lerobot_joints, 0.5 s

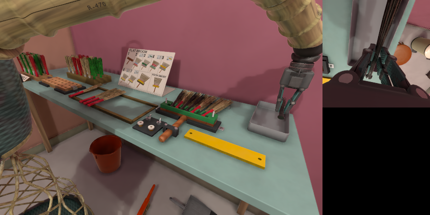R joints 116 38 17 48 -34 -70 -21, 899 -670 100, -1 0 -100, 11 -99 0, 16. Torso joints 618. Base. Camera 175 -690 355, 65 62 -45, 70 -72 2
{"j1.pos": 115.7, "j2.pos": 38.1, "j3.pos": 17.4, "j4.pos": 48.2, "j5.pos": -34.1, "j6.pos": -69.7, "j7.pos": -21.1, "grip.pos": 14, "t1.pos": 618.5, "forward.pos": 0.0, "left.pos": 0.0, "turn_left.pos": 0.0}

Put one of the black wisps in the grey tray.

{"j1.pos": 114.4, "j2.pos": 37.8, "j3.pos": 17.7, "j4.pos": 46.0, "j5.pos": -33.8, "j6.pos": -70.1, "j7.pos": -22.0, "grip.pos": 11, "t1.pos": 618.5, "forward.pos": 0.0, "left.pos": 0.0, "turn_left.pos": 0.0}
